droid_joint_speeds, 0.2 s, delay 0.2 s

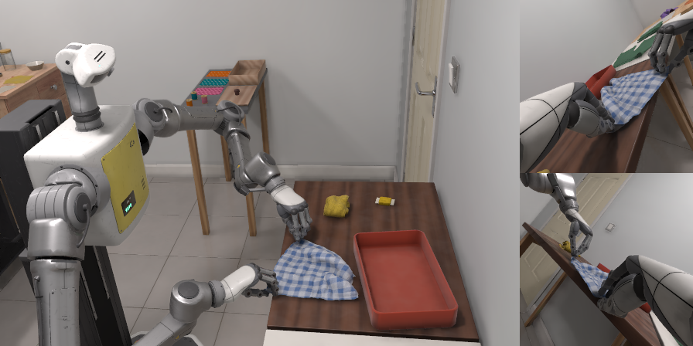R joints 6 44 -57 123 -46 -30 77, 473 -65 788, 55 39 -74, 61 42 67, 5, tips 17 40 134, 25 60 135, 7 62 135, -11 58 132. L joints 36 65 -68 130 11 -36 58, 536 140 814, 23 -21 -95, -70 64 -31, 0, tips 18 -47 135, 23 -56 136, 6 -52 136, -11 -51 132. Torso joints 650. Base. Camera 670 -1062 1681, -17 86 -47, 99 15 -8

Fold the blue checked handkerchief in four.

[0.04, 0.01, -0.03, 0.04, 0.05, -0.06, -0.03, 1.00, 0.002, 0.012, 0.000, 0.000, -0.016, 0.001, 0.000, -0.015, 0.001, 0.000, 0.000, 0.000, 0.00, 0.00, 0.00, 0.00, 0.00, 0.00, 0.00, 1.00, 0.000, 0.000, 0.000, 0.000, 0.000, 0.000, 0.000, 0.000, 0.000, 0.000, 0.000, 0.000, 0.000, 0.000, 0.000, 0.00]
